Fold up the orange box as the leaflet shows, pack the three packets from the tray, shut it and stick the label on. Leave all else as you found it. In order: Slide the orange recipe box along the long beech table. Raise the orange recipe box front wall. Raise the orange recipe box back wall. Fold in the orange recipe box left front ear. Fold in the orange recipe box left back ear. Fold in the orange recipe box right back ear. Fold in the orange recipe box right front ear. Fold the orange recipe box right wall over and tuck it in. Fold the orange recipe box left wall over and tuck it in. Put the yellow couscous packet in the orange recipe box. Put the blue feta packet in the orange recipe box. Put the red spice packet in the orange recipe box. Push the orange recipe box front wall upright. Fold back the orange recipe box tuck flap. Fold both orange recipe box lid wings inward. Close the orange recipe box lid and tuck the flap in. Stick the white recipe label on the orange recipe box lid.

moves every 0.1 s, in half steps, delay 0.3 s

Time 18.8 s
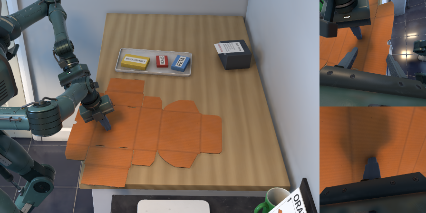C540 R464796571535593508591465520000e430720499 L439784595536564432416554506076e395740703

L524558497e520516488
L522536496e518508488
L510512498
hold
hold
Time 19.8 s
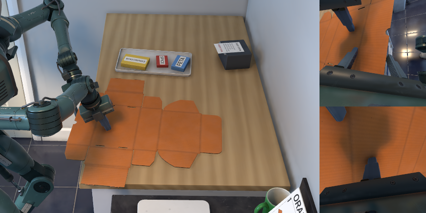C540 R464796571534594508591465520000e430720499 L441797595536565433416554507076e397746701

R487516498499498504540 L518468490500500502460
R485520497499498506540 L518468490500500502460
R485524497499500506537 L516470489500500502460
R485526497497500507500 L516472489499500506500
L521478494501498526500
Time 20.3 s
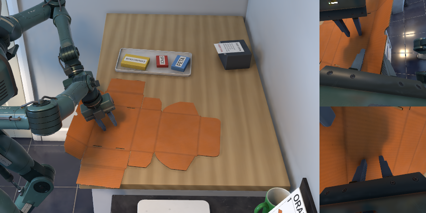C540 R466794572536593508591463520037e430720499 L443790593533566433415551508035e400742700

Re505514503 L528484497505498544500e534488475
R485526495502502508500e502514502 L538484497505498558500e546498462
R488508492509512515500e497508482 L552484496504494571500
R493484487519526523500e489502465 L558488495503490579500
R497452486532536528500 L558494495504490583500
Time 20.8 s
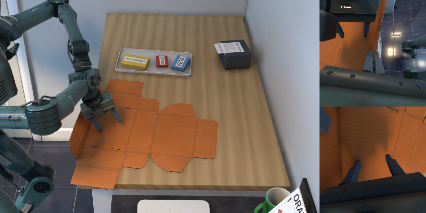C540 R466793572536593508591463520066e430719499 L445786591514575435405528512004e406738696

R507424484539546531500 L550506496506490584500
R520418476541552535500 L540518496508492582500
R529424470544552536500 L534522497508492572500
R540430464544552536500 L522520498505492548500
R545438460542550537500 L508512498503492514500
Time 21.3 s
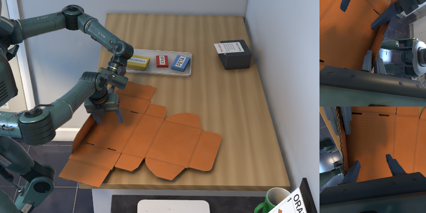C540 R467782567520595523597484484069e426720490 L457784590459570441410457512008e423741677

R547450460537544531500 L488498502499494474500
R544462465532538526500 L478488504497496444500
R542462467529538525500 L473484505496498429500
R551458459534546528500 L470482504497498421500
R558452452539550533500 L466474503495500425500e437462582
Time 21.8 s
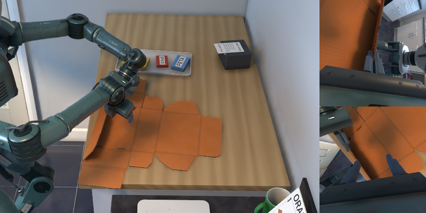C540 R478767558508586551580524446070e421724479 L459786590452564440417446509003e428745667

R561450449543552534500 L462458503497498454500
R559452448545550534500 L462446503500496482500
R557462436549544533500 L465440501501494496500
R552472424557534530500 L467438500500494498500
R543490410565522522500 L472438501499496496500
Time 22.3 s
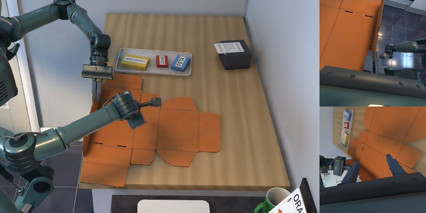C540 R492754547513567573541563434070e419729474 L450778591494577436400498507003e414736689

R529514409566512514500e491570487 L478436502499496496500
R508550437555502510500e493572497 L484434501500496498500
R490576471541498512500e492566502 L486432503
R480588494532498526500e491562504 L488434502500498498500
R476584501525500544500 L490440502500496498500
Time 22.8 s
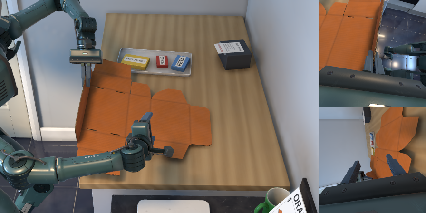C540 R503751525522524595512595473070e417741470 L442762591500577437400502502003e409729693

R471580508520500561500 L494466501
R474568511514500562500 L498488500
R485538509508500539500
hold
hold
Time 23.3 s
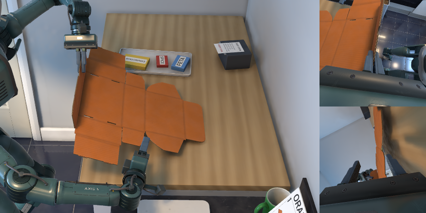C540 R497773524517506598477597498070e415756471 L440748592503577437400503500003e407722693

R501500538498498500460
R503500577500496502460
R502498593504488499460
R499500586507480495460
R496500582508474490460
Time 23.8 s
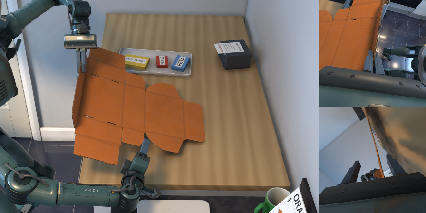C540 R496775530515506599465594500065e414758471 L440748592503577437400503500003e407722693

R497500576508474490460
R497498556507482495467 L498500500499502496500
R497498527504492497500 L496500499498502492500
L495500497500502490500
R502498500499500496500 L496502499500502490500
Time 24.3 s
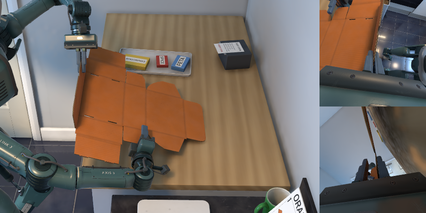C540 R496775551496499600471596500020e424761487 L440748592503577437400504499003e407722693

R504494501501500473500 L496512501
R504486501500500447500 L496524501501502496500
R504484499501500431500 L500534500501502496500
R504484499501498422500 L504540499499502494500
R500488500501496414500 L510544500499502494500e497512505
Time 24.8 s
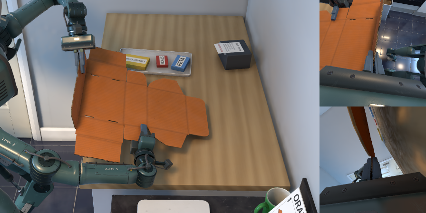C540 R496775553494499600484599500003e426761492 L439750592509577436401511499003e405723694

R498490502500496408500 L514550499498502492500
R498500500499496413500 L522552500500502492500
R500508502498496419500e504496507 L529556500502502491500
R502516502497496425500 L533558502502502491500
R502518502496496429500 L535556499502502489500
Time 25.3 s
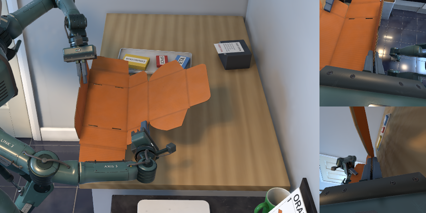C540 R498771553497502600554584500003e426761490 L441762592513576436401516499003e404726696

R503522504497496435500 L535556499504502489500
R503526504497496442500 L533554500504502491500
R499524504495496454500 L524544499504502491500
R495522503495498464500 L516534501505502493500
R493522504494498471500 L510528500505502493500
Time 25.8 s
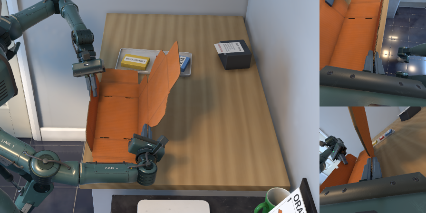C540 R500774553499502600593536500003e426762492 L450777592519574435403524499003e407733695

R495520503493498475500 L510526498505502493500
R497514505493498485500 L506516499
R497510505
L502502500
hold
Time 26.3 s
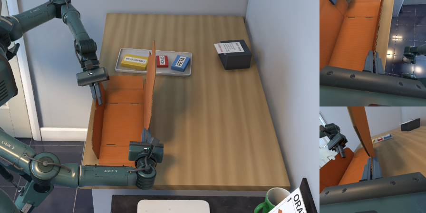C540 R499778552499503600600507500003e426765493 L454785591523572435404529499003e408738694

hold
L500500502506500499510
L497492507
L482466534506498501500
L466440564505494505500
R498510502496500499500 L454446585513476516500
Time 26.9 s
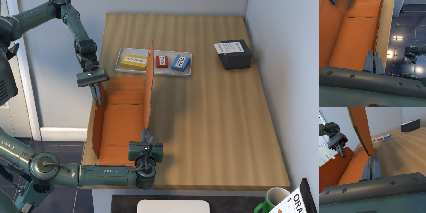C540 R499778553499504600600505500003e426765493 L454785592523573435405530499007e408738694

L447468592523456526500e438462535
R500510500496500501500 L445486592529442531500
L446494590529442533500
L467498558519462523500
L486500523508484511500
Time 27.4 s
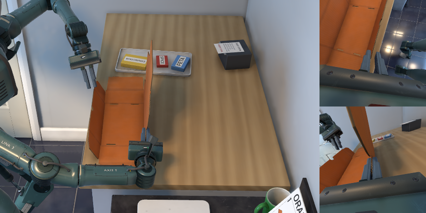C540 R499778553499504600600505501003e426765493 L446776605525579444403524490013e395732703

hold
hold
L515542503
L530576508
L553562512501502506500
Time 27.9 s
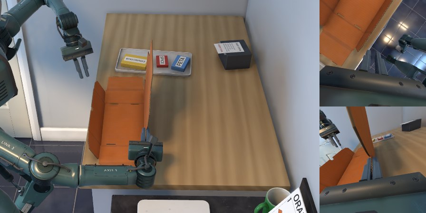C540 R499778553499504600600505501003e426765493 L438774620524591467408510461013e389729705

L571520508500502510500
L580492494499502515500e557484466
L578484481498504519500
L569484458502504520500
L553490437509504523500
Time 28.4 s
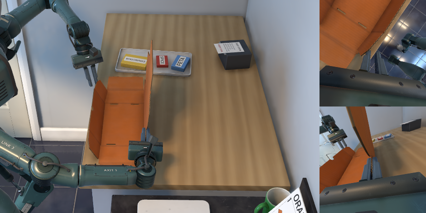C540 R499778553499504600600505501003e426765493 L448785622520592467408507462013e395732703

L530502423516502521500
L510512416522502518500
L486524419525500513500
L470530432524500509500
L469526457515500505500
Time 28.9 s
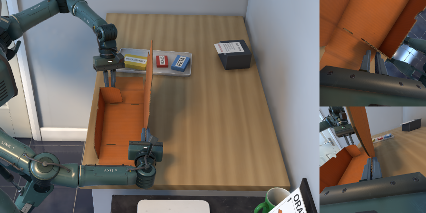C540 R499778553499504600600505501003e426765493 L463782610501596472407491465013e416727685

L483510485504500501500
L512472530487498494500e476490542
L536432566473496487500
L538406588461498477500
L531408594453504469500
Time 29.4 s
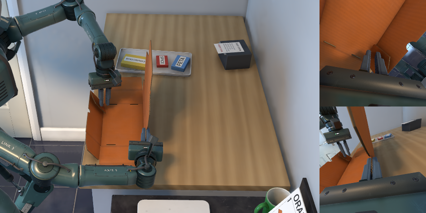C540 R499778553499504600600505501003e426765493 L458787596494599488407490464013e426725669

L544438599447506468500
L567476603443506470500
L585510599442504473500
L594528592442502473500
L599548570444500472500
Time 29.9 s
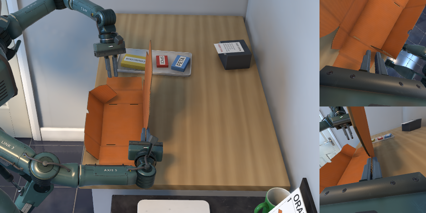C540 R499778553499504600600505501003e426765493 L467768617513587453405497467013e406728695

L604564543450498473500
L603566494464498481500
L588556448480500490500
R500510500498500500500 L539532421504502497500e548506456
L485514422523502504500
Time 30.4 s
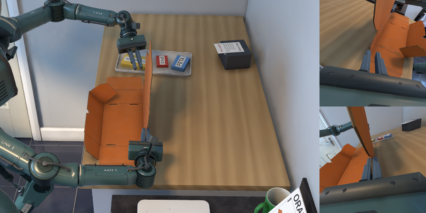C540 R499778553499504600600505501003e426765493 L492776637530548417405503468013e402748698

L440498445536498505500
L420498467540492504500
L424496464546486505500
L439496447550482506500
L459492429550474506500
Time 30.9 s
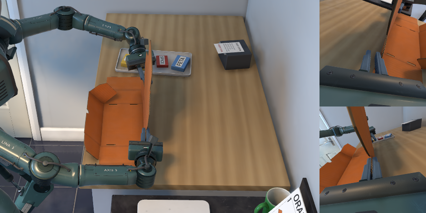C540 R499778553498504600600505501003e426765493 L497784623531551420406507468013e410748692

L482494420546466507500
L508492417536456505500
L535492420520444500500e574440388
L546494434507446496500e558460399
L537498460499468496500e533484439
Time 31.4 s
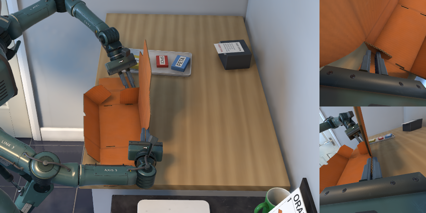C540 R498778553498504600600505502003e426765494 L483783609540581456413518455013e412727689

L505488497504498497500
L458466537518534498500
L426442559528556499500
L417428563533566500500
L432436548527554503500
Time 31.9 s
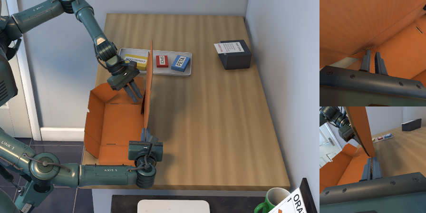C540 R499778553499504600600505501003e426765493 L489781597551584479431525433013e423718671

L462464524515530503500
hold
hold
hold
hold
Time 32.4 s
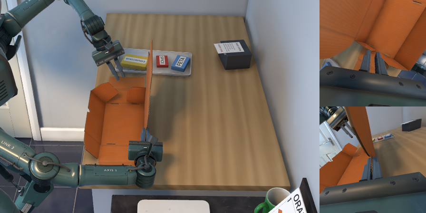C540 R499778553499504600600505501003e426765493 L473766609542588477410536475013e410712685

hold
L502502502
hold
hold
hold
L488504500525536493540
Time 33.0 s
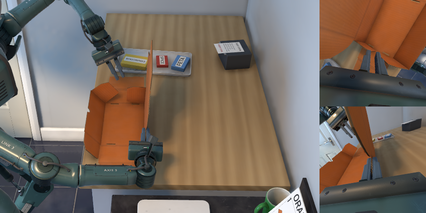C540 R499778553499504600600505501003e426765493 L473767610541588477410536476013e410712685

L474508501552574486540e502482487
L465508499564590483538e501474484
L465508501564592483500e501476484
L467508500564592483500e501480485
L467508500564590481500e500480488
L469512500562590484500e498482488
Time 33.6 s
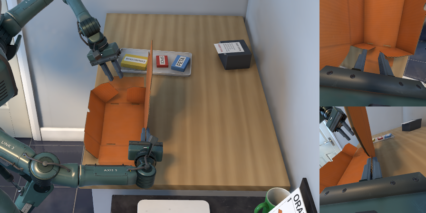C540 R499778553499504600600505501003e426765493 L468768610541590486414543526036e410709683

L474520501562588484500e500486488
L486546501550572486500e511502486
L502572500537552491500e526518485
L518592500520528496500e535536481
L529594500508510498500e537544482
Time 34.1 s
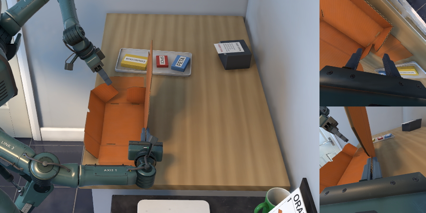C540 R499778553499504600600505501003e426765493 L460771610550586499474516595056e410704680

L527568501e528536486
L525534501e515520493
L531508500e507508495
L537500501e505502495
L543498502
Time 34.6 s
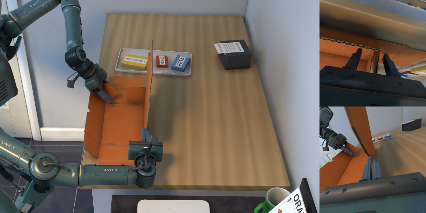C540 R499778553499504600600505501003e426765493 L464791610554584501499499600056e418712676

L545504501
L547512503
L543516502
L527516503
hold
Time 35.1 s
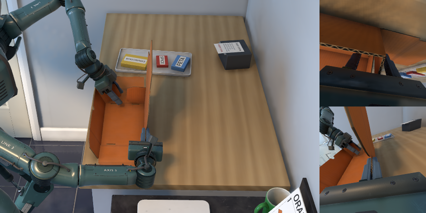C540 R499778553499504600600505501003e426765493 L473791610554584501499500600056e420713674

L502510502
hold
L500512500500500498460
L497516496500500498460
L497520495500500498460
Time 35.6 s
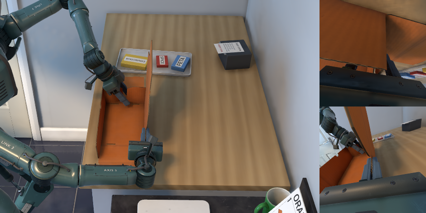C540 R499778553499504600600505501003e426765493 L479792610554584501499500600056e421715672

L495520495500500498460
L495520497500500498466
hold
L498518500502498498500
hold
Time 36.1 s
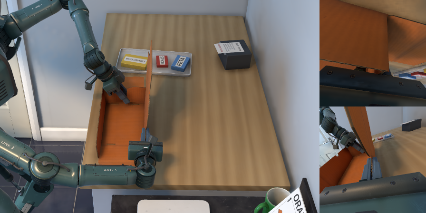C540 R499778553499504600600505501003e426765493 L479792610553585500500501600020e421715672

hold
hold
R502510487498500502510
R502510469496502503500
R504508436494506501500
